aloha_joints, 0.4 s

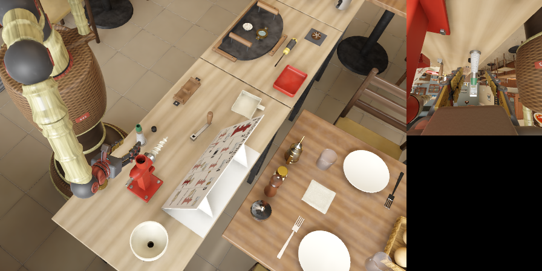R joints 16 38 33 87 41 75 10, 466 60 108, -39 76 -52, -86 -50 -9, 60. Torso joints 322. Base. Camera 1095 -172 1328, -35 35 -87, 63 77 5
[0.272, 0.659, 0.580, 1.516, 0.713, 1.301, 0.180, 0.45, 0.322, 0.000, 0.000, 0.000]

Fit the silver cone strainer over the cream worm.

[0.261, 0.684, 0.592, 1.509, 0.733, 1.302, 0.160, 0.45, 0.322, 0.000, 0.000, 0.000]
